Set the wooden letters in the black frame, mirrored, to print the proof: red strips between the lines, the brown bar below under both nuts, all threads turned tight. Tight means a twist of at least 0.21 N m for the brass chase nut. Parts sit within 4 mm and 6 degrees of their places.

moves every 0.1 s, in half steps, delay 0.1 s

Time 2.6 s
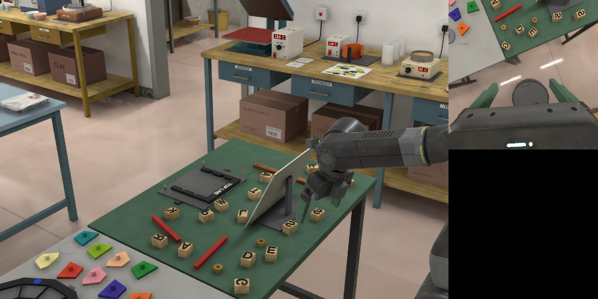C526 R556684527481595525582501557110e622589449

R605496593530530513500
R603496591530528511500
R592496580527524509500
R573496563521520505500
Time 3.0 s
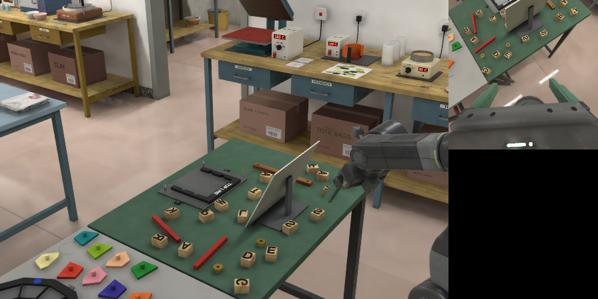C526 R578683547479585548592501538110e620590442

R544498540514512503500
R520500519508506500500
hold
hold
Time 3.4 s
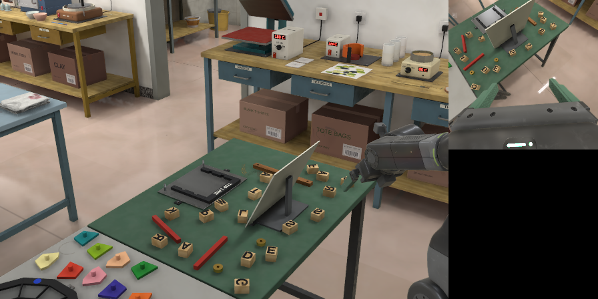C526 R589683556481578559596500529110e616590444

hold
R500502500 B501499500
B504495500
B509489501
